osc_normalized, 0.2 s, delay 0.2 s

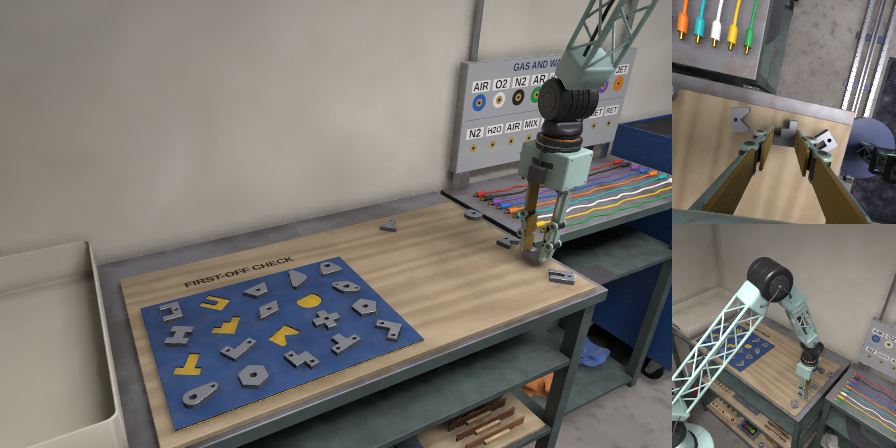R -202 -661 916, 0 0 -100, -2 100 0, 41. Base. Camera 714 -21 1485, -45 -77 -45, -86 51 0

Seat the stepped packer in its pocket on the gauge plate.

[0.273, -0.060, 0.033, 0.006, -0.004, 0.097, 0.62, 0.000, 0.000, 0.000]
